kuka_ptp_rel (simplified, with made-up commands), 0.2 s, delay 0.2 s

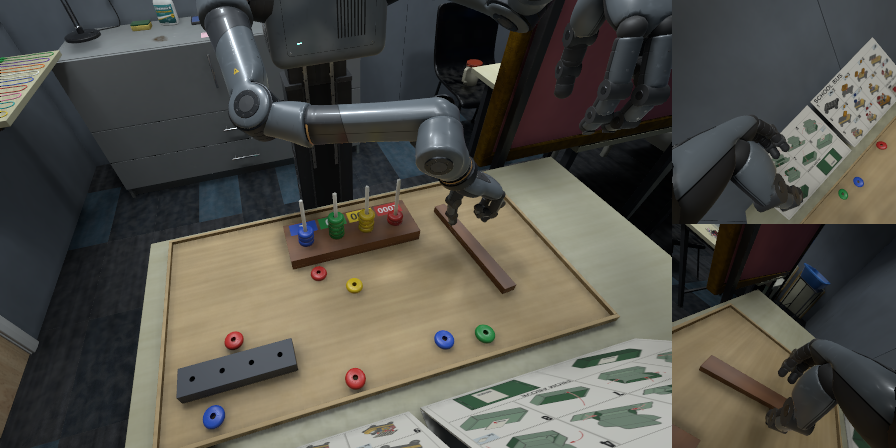R joints 55 9 -53 74 66 -64 -30, 551 167 110, 2 0 -100, 2 100 0, 48, tips 17 14 124, 26 79 125, 6 79 125, -13 40 67. L joints 77 34 -32 75 50 -93 28, 720 112 452, 0 1 -100, -98 21 0, 52, tips 17 -13 124, 27 -81 125, 6 -81 125, -13 -40 67. Torso joints 703. Base. Camera 979 -208 631, -68 15 -72, 26 96 -4

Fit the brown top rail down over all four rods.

R: PTP_REL {A1 -0.02, A2 -2.35, A3 -0.24, A4 -4.99, A5 0.90, A6 1.75, A7 -3.56}
L: PTP_REL {A1 0.05, A2 -0.07, A3 -0.05, A4 -0.03, A5 -0.04, A6 -0.02, A7 0.04}
L: GRIP(51.9)
